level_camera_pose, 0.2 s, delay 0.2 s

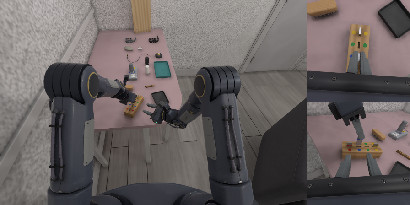R -37 631 498, -75 36 56, 49 -27 83, 34. L -133 641 571, 19 86 47, 93 0 -36, 4. Camera 736, 0 76 65, 100 0 0
R491658375425536556549473583034 L467660393519586547593500464004

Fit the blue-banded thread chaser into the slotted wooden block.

L467661393519586547593500464000
